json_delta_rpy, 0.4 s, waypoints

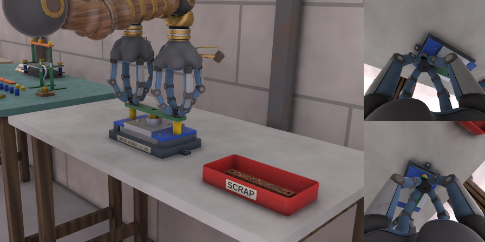R 580 -203 123, 0 0 -100, -94 33 0, 29, tips 0 -24 178, 25 0 178, 0 25 179, -24 0 178. L 578 -8 122, 0 1 -100, 96 -29 0, 29, tips 0 24 179, 25 0 178, 0 -25 178, -24 0 178. Camera -178 -999 392, 67 69 -27, 72 -69 2

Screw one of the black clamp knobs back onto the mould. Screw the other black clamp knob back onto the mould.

{"right": {"position": {"x": -0.3, "y": 0.6, "z": 0.0}, "rotation": {"roll": -0.1, "pitch": 0.0, "yaw": -30.4}, "grip": 0.07, "thumb": {"thumb_x": 0.0, "thumb_y": 12.9, "thumb_z": -6.0}, "index": {"index_x": -18.3, "index_y": 1.0, "index_z": -10.0}, "middle": {"middle_x": -0.4, "middle_y": -20.2, "middle_z": -10.2}, "ring": {"ring_x": 18.9, "ring_y": -0.4, "ring_z": -9.9}}, "left": {"position": {"x": 0.0, "y": 0.1, "z": 0.0}, "rotation": {"roll": -0.5, "pitch": 0.1, "yaw": -15.5}, "grip": 0.07, "thumb": {"thumb_x": 0.0, "thumb_y": -13.6, "thumb_z": -7.1}, "index": {"index_x": -19.5, "index_y": -0.3, "index_z": -10.2}, "middle": {"middle_x": -0.3, "middle_y": 19.5, "middle_z": -10.6}, "ring": {"ring_x": 19.6, "ring_y": 0.1, "ring_z": -10.6}}}
